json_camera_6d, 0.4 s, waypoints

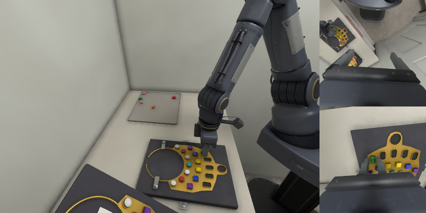R 168 162 595, 5 82 57, -16 57 -81, 23. L 363 -33 108, 5 82 57, 64 41 -65, 110. Base. Camera 518, -5 -82 -57
{"right": {"position": [0.168, 0.162, 0.595], "rotation": [0.985, 0.054, -0.161, -0.163, 0.566, -0.808], "gripper": 0.023}, "left": {"position": [0.363, -0.033, 0.108], "rotation": [0.769, -0.394, 0.504, 0.638, 0.411, -0.651], "gripper": 0.110}, "base": [0.000, 0.000, 0.000]}

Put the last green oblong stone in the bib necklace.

{"right": {"position": [0.167, 0.154, 0.590], "rotation": [0.985, 0.055, -0.161, -0.163, 0.566, -0.808], "gripper": 0.028}, "left": {"position": [0.363, -0.032, 0.108], "rotation": [0.769, -0.394, 0.504, 0.638, 0.411, -0.651], "gripper": 0.110}, "base": [0.000, 0.000, 0.000]}
